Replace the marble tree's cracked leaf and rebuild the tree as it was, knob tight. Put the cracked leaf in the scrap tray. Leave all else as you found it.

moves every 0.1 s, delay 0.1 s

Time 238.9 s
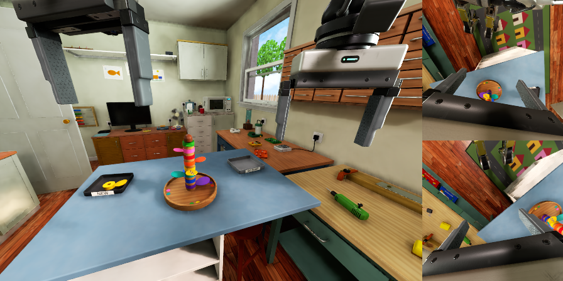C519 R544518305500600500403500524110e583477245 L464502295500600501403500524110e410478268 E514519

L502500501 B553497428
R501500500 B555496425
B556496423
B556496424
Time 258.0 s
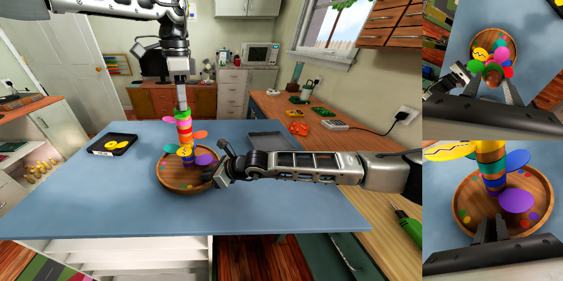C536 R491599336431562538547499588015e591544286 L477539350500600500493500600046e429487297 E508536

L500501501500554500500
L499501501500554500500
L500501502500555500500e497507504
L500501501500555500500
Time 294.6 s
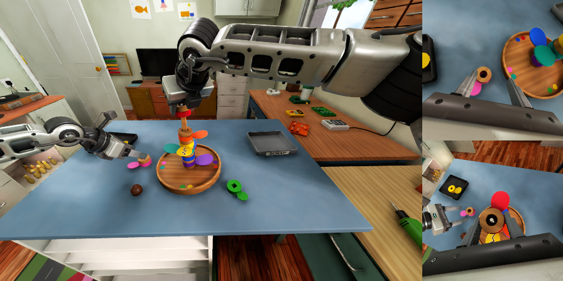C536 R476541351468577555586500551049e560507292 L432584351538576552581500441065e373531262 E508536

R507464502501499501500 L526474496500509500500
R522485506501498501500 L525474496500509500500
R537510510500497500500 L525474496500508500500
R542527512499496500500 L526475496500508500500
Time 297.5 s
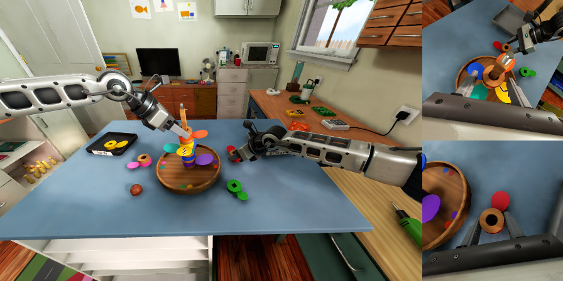C536 R523602363457577548574500567049e593544284 L476562350555577533552500414064e388519287 E508536

R500503500500500501517 L505508503
L503504502
hold
R500499500
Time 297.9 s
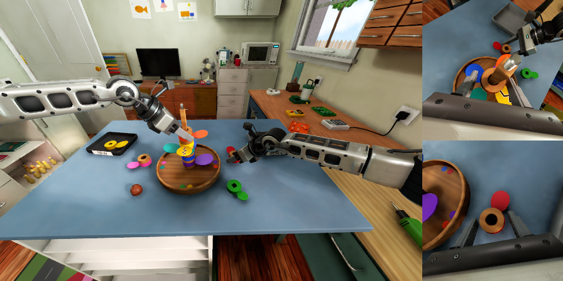C536 R523603363457576548574500567066e593545284 L478564351555577533552500414064e390520290 E508536

L500500499500500500479
R500499500
R501498500
R503494497
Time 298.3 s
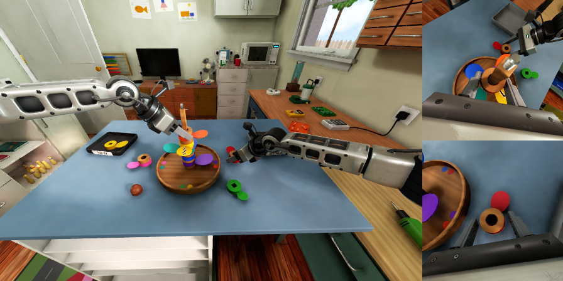C536 R523603363457576548574500567066e593545284 L478564351555577533552500414049e390520290 E508536

R506488494 L499499500500500500493
R508480489 L499494500500500500504
R508474485500501500500e516482491 L500486501e501492499
R500472484501502500500 L500474500
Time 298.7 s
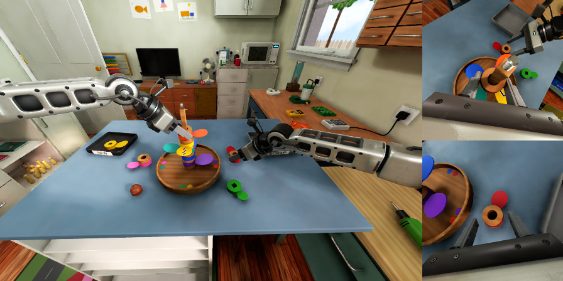C536 R526596360457576548574500567066e597542282 L478563351555577533552500414048e390520289 E508536

R490472486501503501500 L500465500
R480475488502504502500 L500461500
R475478489502504502500 L500460500
R472480489502504502500 L500460500
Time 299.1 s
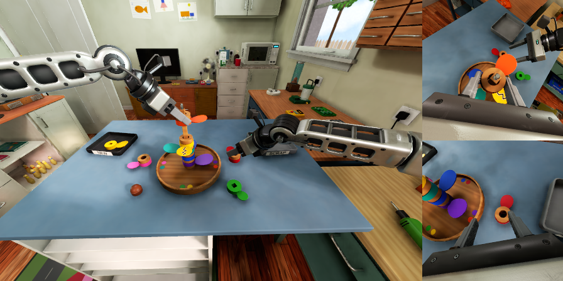C536 R521585354458574552578500563066e600536280 L478548351555577533552500414048e391515289 E508536

R472479491502505502503 L500460501
R472479491502505502500 L497461503500499500500e506484499
R473479490502505501500 L491467507500497500500e504486498
R473479490503504501500 L480492516500494500500e498498497
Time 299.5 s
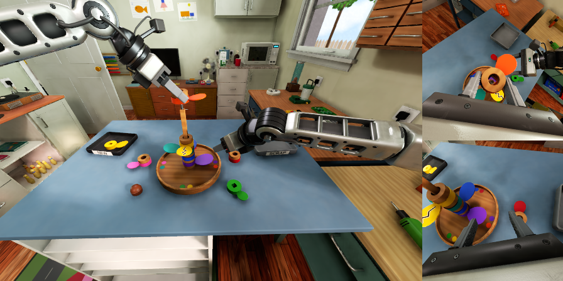C536 R509576350460572557582500557069e595533284 L477531352554577534553500415048e393509289 E508536

R472479490503504502500 L470517525500491500500e492509496
R472480490502505502500 L465532529500490500500
R473479491502505502500 L465535528500490500500
R473480490502504501500 L467537526500489500500
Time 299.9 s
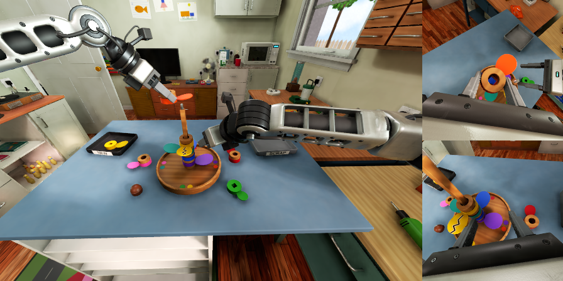C536 R495565345463568563586500550069e585529290 L462540364549577541564500424048e390513287 E508536

R472481490503504501500 L468538525500489500500
R471485494503505501500e473488509 L470540524501490500500
R472492498502504501500 L472542522501490500500
R480500503501503501500 L474545520500489500500
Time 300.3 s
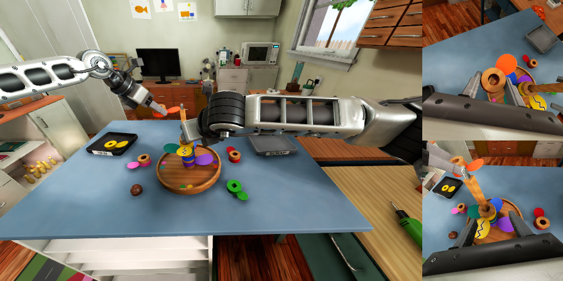C536 R484559342466565568589500545069e576525293 L451555373543577548574500433048e388518287 E508536

R489506506 L477546519500489500500e500510502
R496507505 L479547517500490500500
L481547515500491500500
L485546511500492500500
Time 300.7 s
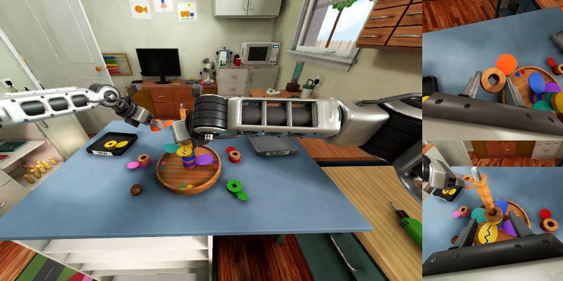C536 R480561344467565569590500543069e569526295 L441576381535577553584499445048e388523288 E508536

L490541507501494500500
L494530504
L498519501500499501500
L500508500
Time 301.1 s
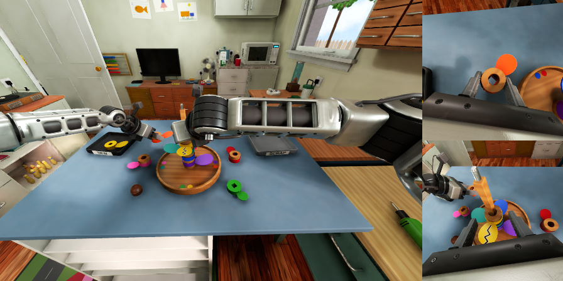C536 R480561344467565569590500544069e570526295 L437591384531576556587500451048e390530290 E508536

hold
hold
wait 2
R499503503 L500505500
R498507506501500500495 L500511500
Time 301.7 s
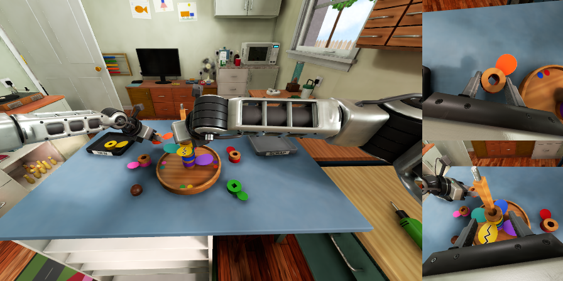C536 R480561344467564569590500544069e570526295 L437593384531577556588500452048e390530291 E508536

R495514509 L500518500
R493519512500500500500 L500520500
R493518512 L500517500
R495515511 L500511500
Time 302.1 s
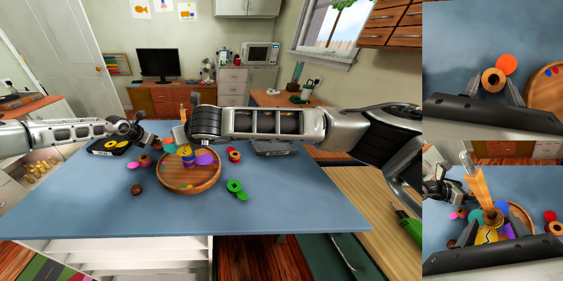C536 R478568349467564569590500543064e567529295 L437600384531577556588500452048e391533292 E508536

R496511508 L500506500
R497508505 L500503500500500500517
R499504503 L500501500
L500500500
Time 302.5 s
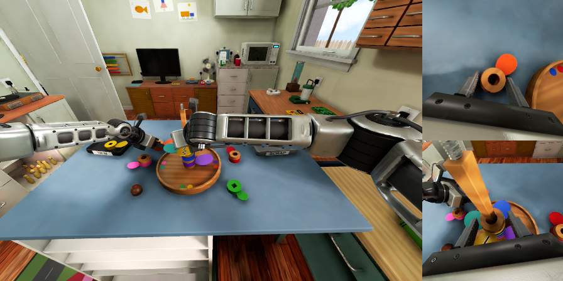C536 R476572352467564569590500544064e564533296 L437603384531577556587500452066e392534292 E508536

R500500500
R500500499500500500479
hold
L499498500
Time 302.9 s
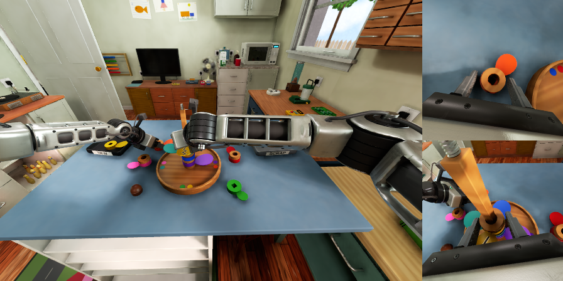C536 R476572352467564569590500544049e564533296 L437602384531577556587500452065e392534292 E508536

L498494497
R500499500 L496488493
R500494500500500500493 L493481487500499500500
R500486501 L488476483500498499500
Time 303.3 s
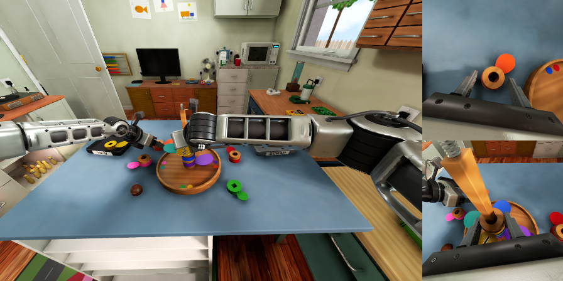C536 R476572352467564569590500544049e564533296 L436599382531577556588500452065e390533291 E508536

R500474500 L482477486501493499500e484488480
R500466500 L478483491502487499500
R500462500 L477490496502483499500
R500461500 L476495499502481499497
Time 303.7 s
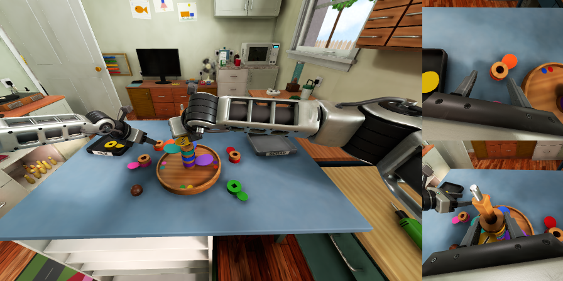C536 R476560352467564569590500544049e564528296 L428591377523575562593500464065e383529283 E508536

R500460500 L476496501502481500500
R500460500e496477497 L476496500503481500500
R500460500e497477496 L475496500503481500500
R501460501e496479496 L476497500503482500500
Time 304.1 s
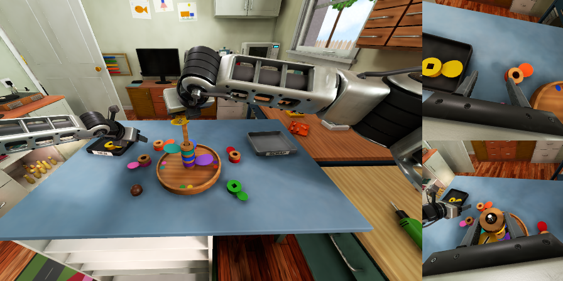C536 R476543352467564569590500544049e564518295 L417588377505573569600500492062e381529279 E508536

R506463503500501500500 L476496500502482500500
R513469506500502500500 L476497499502481500500
R526491512500503500500 L476496499503481500500
R538513518500505500500 L476496499503481501500
